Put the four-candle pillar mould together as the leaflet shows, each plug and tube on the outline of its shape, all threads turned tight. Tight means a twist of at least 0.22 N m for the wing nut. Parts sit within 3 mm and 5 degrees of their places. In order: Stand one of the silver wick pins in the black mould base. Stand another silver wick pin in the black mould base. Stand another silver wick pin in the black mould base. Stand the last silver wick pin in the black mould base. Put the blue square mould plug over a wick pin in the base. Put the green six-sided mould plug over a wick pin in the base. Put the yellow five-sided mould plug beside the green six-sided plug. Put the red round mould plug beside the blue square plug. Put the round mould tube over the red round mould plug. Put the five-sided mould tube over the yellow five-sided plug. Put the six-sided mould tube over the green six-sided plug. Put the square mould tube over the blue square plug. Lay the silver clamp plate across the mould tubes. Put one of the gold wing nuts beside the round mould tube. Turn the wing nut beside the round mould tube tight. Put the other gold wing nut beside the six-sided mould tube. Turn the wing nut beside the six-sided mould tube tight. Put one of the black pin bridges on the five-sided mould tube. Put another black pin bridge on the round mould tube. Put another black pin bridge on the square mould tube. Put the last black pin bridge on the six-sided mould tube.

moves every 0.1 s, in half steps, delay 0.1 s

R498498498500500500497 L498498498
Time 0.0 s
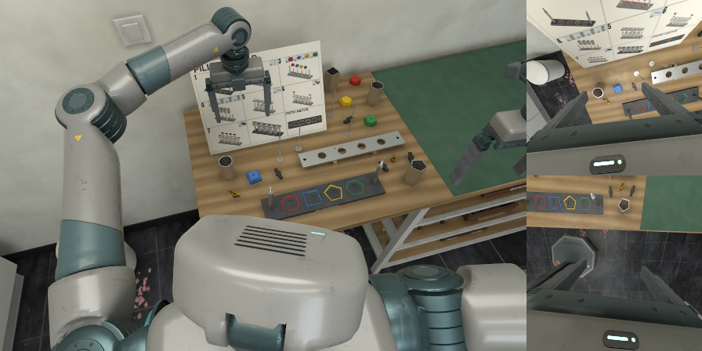C556 R608645342500600500599500513128e658598276 L477667413500600500599500514128e411609360

R495502505 L491496491
R489506517500504500489 L481492481
R481514533500506500500 L466488469
R474520549500508500500e487466547 L452484456
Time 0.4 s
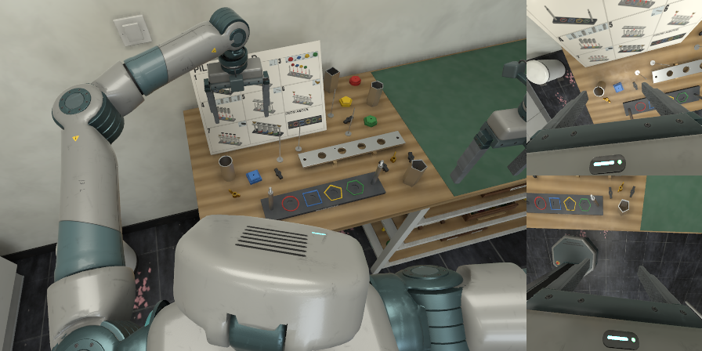C556 R607646345500600500599500512114e657598280 L475667410500600500599500513128e407609359

R469524560500510500500e478444549 L443482449
R466526566502510500489e468424552 L438480442
R462530577502512500500e458414564 L431478435
R458534587502514500500e449414579 L422474427
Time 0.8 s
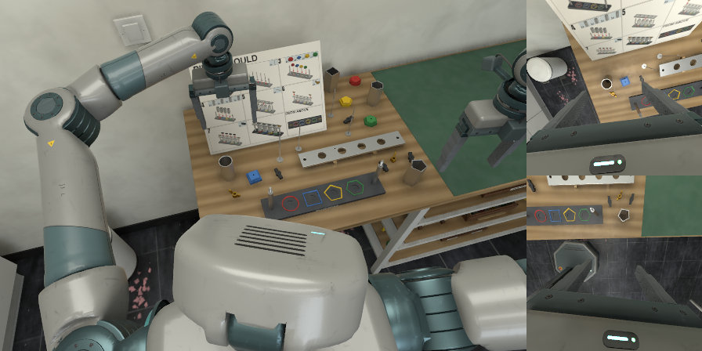C556 R602650356500600499600500506103e653587288 L466664402500600500599500513128e395608354

R454540600502516500488e435410597 L413472418
R449544611502518500500e424418614 L402470410
R443548621502518500488 L394468401
R440550628504520501500 L388466396
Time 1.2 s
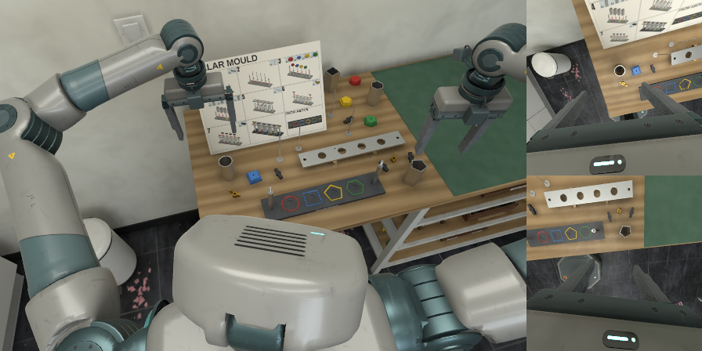C556 R594658373500600499600500496079e641573305 L451659388500600501599500513128e378606345

R437552632504520501488 L385464391
R437554634504520501500 L385464391e391492404
R437554634504520501489 L385464389e396490397
R437554634504520501500e406520635 L383464391
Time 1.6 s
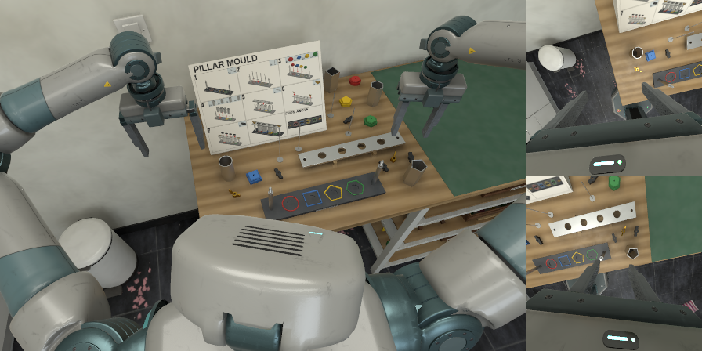C556 R586666393500600499599499486056e630569322 L435654373500600501599500514128e364605334

R437554634504522501488e415542631 L383464389
R439554634502522500500e414554624 L383462391
R441552633502522500489 L387464392
R442550629504520501500 L390466396
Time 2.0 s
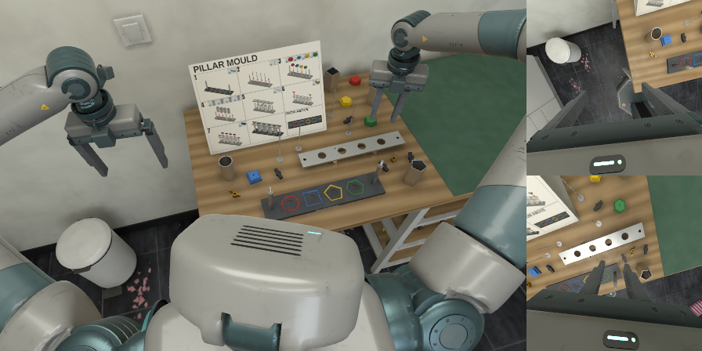C556 R574676417500600498596499473033e611576348 L413648353500600501599500513128e344604309

R446546617504518501494 L399468404
R454538600504514501500e425566580 L415472418
R466528578504512501500e452570561 L433476435
R477520555e473562542 L455484453
